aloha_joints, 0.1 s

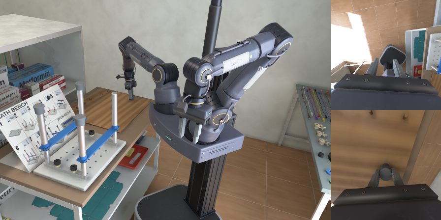R joints 77 60 -34 62 33 50 -69, 8 -722 758, -9 8 -99, -65 -76 0, 34. L joints -15 -12 -22 113 -25 77 25, 295 337 1139, 0 0 -100, 43 -90 0, 42. Torso joints 576. Base. Camera 765 898 1618, -48 -74 -47, -86 51 8
[-0.259, -0.215, -0.379, 1.974, -0.441, 1.346, 0.431, 0.38, 1.345, 1.046, -0.602, 1.081, 0.571, 0.879, -1.204, 0.31, 0.576, 0.000, 0.000, 0.000]

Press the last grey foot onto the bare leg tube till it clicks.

[-0.259, -0.214, -0.379, 1.974, -0.441, 1.346, 0.430, 0.38, 1.312, 0.974, -0.613, 1.156, 0.553, 0.880, -1.211, 0.28, 0.576, 0.000, 0.000, 0.000]
